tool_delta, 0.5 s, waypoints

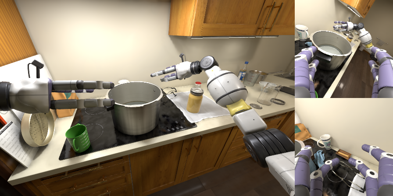R 133 299 914, -70 37 61, 65 -2 76, 187, tips 29 -132 230, 29 81 235, -29 31 235, -29 -31 235. L -212 233 436, 76 29 58, 65 -39 -65, 202, tips 29 117 235, 29 -117 234, -29 -117 234, -29 117 234. Camera 1445, 0 49 87, 100 0 0

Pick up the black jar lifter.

R439455614497468535499i500499500m500500501r500500501 L500500500500500500500
